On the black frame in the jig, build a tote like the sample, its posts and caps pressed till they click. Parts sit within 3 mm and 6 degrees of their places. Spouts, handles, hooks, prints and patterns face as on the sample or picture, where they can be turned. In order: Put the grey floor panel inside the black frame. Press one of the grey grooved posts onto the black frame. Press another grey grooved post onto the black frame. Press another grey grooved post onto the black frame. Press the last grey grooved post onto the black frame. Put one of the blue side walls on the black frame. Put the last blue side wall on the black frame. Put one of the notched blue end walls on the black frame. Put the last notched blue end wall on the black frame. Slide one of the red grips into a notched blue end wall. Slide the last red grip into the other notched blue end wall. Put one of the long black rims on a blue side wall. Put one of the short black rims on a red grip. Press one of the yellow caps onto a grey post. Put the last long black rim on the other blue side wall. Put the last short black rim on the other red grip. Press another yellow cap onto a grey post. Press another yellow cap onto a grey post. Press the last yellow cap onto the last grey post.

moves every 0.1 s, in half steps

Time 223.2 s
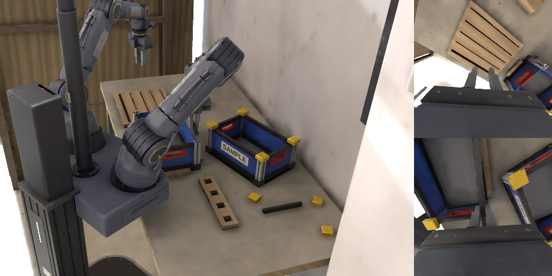C533 R496740635499600502596501529011e518639568 L433721733500600500575500433026e413637661

R484530542502484498500
R493526515
R498514502
hold
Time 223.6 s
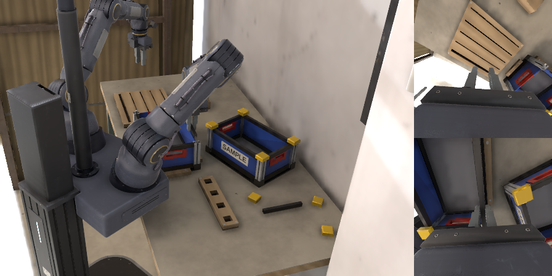C533 R494745639499600503594500533011e518643576 L433721733500600500575500433026e413637661

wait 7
R501498496
hold
hold
R500500498
hold
hold
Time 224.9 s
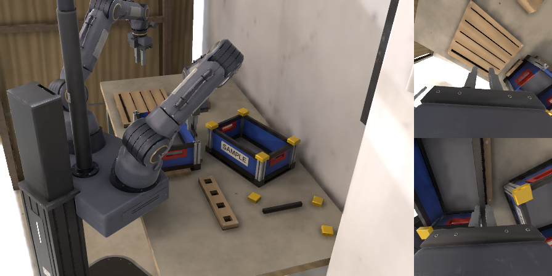C533 R495745638499600503594500533011e519643575 L433721733500600500575500433026e413637661

hold
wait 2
R498508498
R498518498502498502500
R498520498
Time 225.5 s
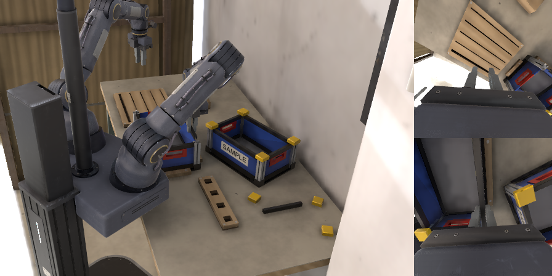C533 R494747639498600504594500534011e519644576 L433721733500600500575500433026e413637661

R500518498500500500500
R501512496
R502506492
R501506494
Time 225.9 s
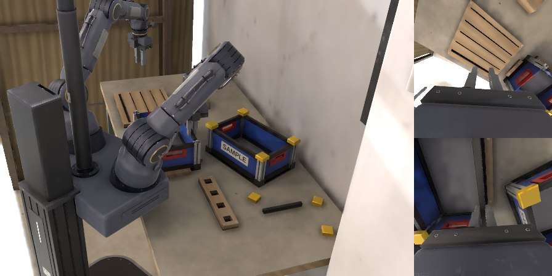C533 R495750638498600503594500534011e519645577 L433721733500600500575500433026e413637661

R500510498498500500500
R498514498496500497500
R498512498495500497500
R498506498
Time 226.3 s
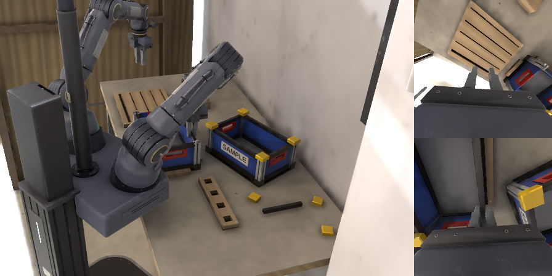C533 R495753638500600500594500534011e519647580 L433721733500600500575500433026e413637661

hold
R500506498
hold
R498506498500500500534
R498504498
hold
R500502498
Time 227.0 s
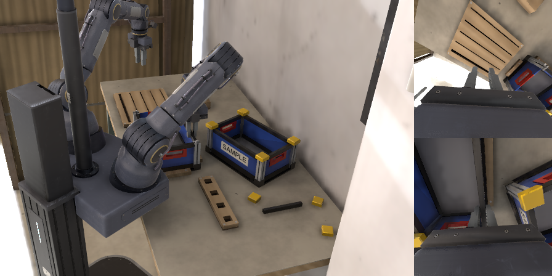C533 R495753638500600500594500534020e519647580 L433721733500600500575500433026e413637661

R500498498
R498494498
R498492498
R498480498
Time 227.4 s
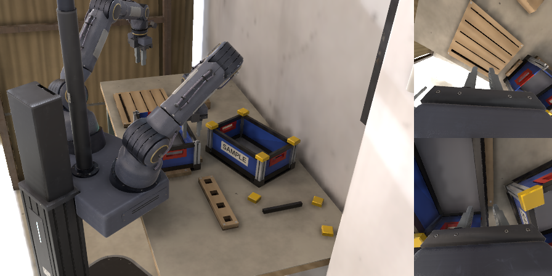C533 R495753638500600500594500534045e519647580 L433721733500600500575500433026e413637661

R503466496500502500500
R513452486500508500500
R526446473500514500500
R544458456500524500500
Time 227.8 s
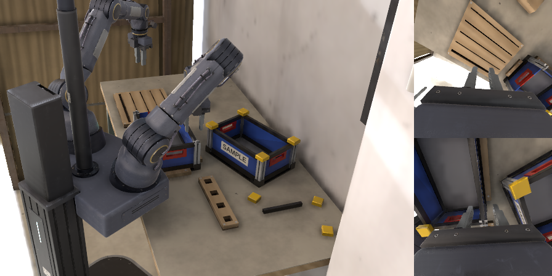C533 R498743635500600500596500528045e518641573 L433721733500600500575500433026e413637661

R556480444500532500500e513480437
R563494439500536500500
R565504440500538500500
R561510441500536500500
